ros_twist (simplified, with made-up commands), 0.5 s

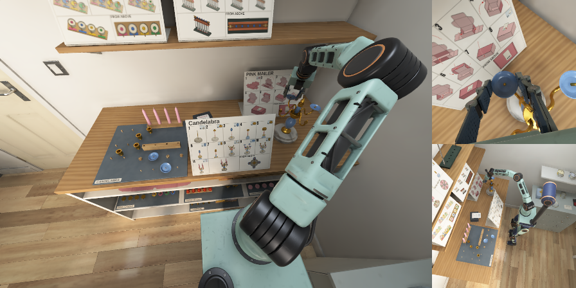R 657 -385 229, 37 -25 -90, -52 -85 2, 53. Base. Head -7 53. Camera -6 126 715, 60 -7 -80, -11 -99 0

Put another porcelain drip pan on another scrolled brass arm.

twist: {linear: {x: 0.000, y: 0.000, z: -0.006}, angular: {x: 0.00, y: 0.00, z: 0.00}}
gripper: {position: 0.071}
cmd_vel: {linear: {x: 0.000, y: 0.000}, angular: {z: 0.000}}
head: {pan: 0.00, tilt: 0.00}
